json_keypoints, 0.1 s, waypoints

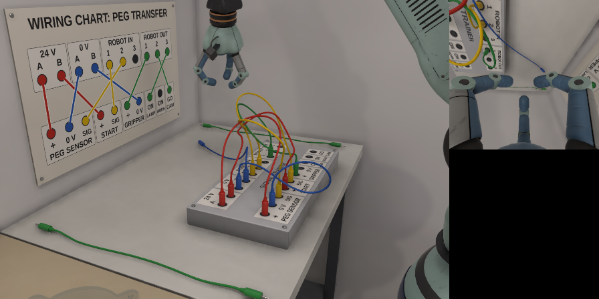R 489 -320 227, 9 -25 -96, 89 -42 19, 37, tips 0 -28 133, 22 13 133, -22 13 133. Base. Camera 139 612 436, 33 -87 -36, -94 -35 -1
{"arm": {"points": [477.5, -290.0, 342.6, 463.4, -307.9, 221.4, 514.0, -331.5, 232.3], "thumb": [0.0, -28.2, 133.1], "index": [22.3, 12.8, 132.6], "middle": [-22.2, 12.7, 132.7]}, "base": [0.0, 0.0, 0.000]}

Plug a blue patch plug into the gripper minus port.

{"arm": {"points": [492.1, -311.9, 331.2, 484.1, -341.9, 212.6, 533.0, -346.8, 221.1], "thumb": [0.0, -24.2, 133.1], "index": [18.3, 10.8, 132.7], "middle": [-18.8, 10.5, 132.0]}, "base": [0.2, -0.1, 0.000]}
